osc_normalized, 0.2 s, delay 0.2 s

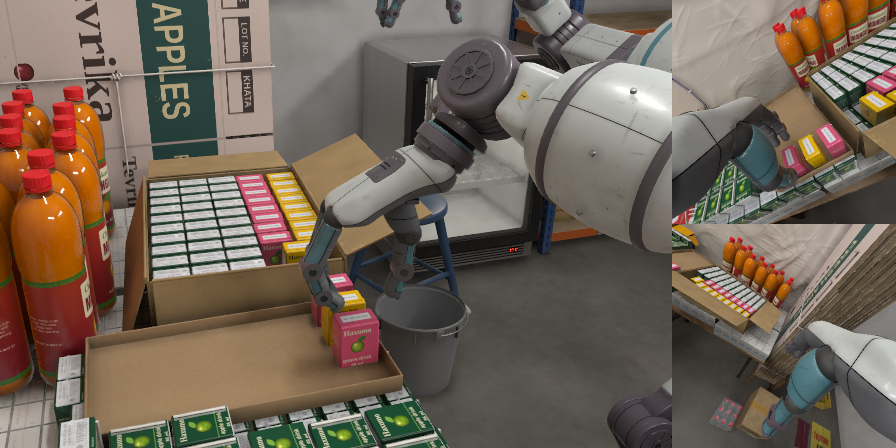R 452 -559 427, 0 0 -100, 100 0 0, 119, tips 21 -14 152, 30 130 154, 6 130 155. L 782 121 237, 3 0 -100, -100 -3 -3, 51, tips 21 -22 153, 34 -94 155, 9 -93 154. Base. Camera 992 775 622, -24 -88 -41, -96 26 0

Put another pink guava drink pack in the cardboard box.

[0.000, 0.000, 0.000, 0.000, 0.000, 0.000, -1.00, 0.000, 0.000, 0.000, 0.000, 0.000, 0.000, 0.000, 0.000, 0.000, 0.025, 0.000, -0.056, 0.000, 0.000, 0.000, 0.13, 0.000, 0.000, 0.000, 0.000, 0.000, 0.000, 0.000, 0.000, 0.000, 0.000, 0.000, 0.000]
